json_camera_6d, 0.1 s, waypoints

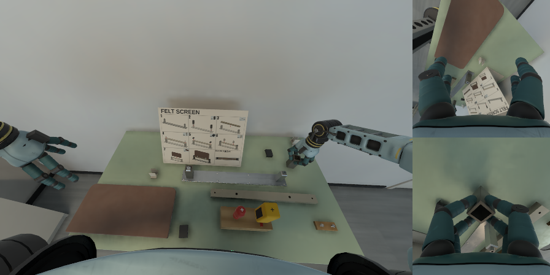R 447 106 683, 0 62 78, 47 69 -55, 12, tips 19 -15 129, 19 13 129, -19 13 129, -19 -14 129. L -415 77 408, 15 54 83, -54 -66 53, 112, tips 19 66 131, 19 -66 131, -19 -66 131, -19 66 131. Base. Camera 678, 0 -63 -78
{"right": {"position": [0.447, 0.106, 0.683], "rotation": [0.884, -0.363, 0.294, 0.467, 0.691, -0.551], "gripper": 0.012, "thumb": [0.019, -0.015, 0.129], "index": [0.019, 0.013, 0.129], "middle": [-0.019, 0.013, 0.129], "ring": [-0.019, -0.014, 0.129]}, "left": {"position": [-0.415, 0.077, 0.408], "rotation": [-0.831, 0.522, -0.191, -0.535, -0.659, 0.528], "gripper": 0.112, "thumb": [0.019, 0.066, 0.131], "index": [0.019, -0.066, 0.131], "middle": [-0.019, -0.066, 0.131], "ring": [-0.019, 0.066, 0.131]}, "base": [0.000, 0.000, 0.000]}

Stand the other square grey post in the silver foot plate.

{"right": {"position": [0.438, 0.081, 0.640], "rotation": [0.879, -0.370, 0.300, 0.477, 0.685, -0.551], "gripper": 0.000, "thumb": [0.019, 0.000, 0.123], "index": [0.019, -0.010, 0.116], "middle": [-0.019, -0.009, 0.118], "ring": [-0.019, 0.010, 0.117]}, "left": {"position": [-0.416, 0.078, 0.408], "rotation": [-0.832, 0.521, -0.193, -0.535, -0.657, 0.531], "gripper": 0.112, "thumb": [0.019, 0.066, 0.131], "index": [0.019, -0.066, 0.131], "middle": [-0.019, -0.066, 0.131], "ring": [-0.019, 0.066, 0.131]}, "base": [0.000, 0.000, 0.000]}
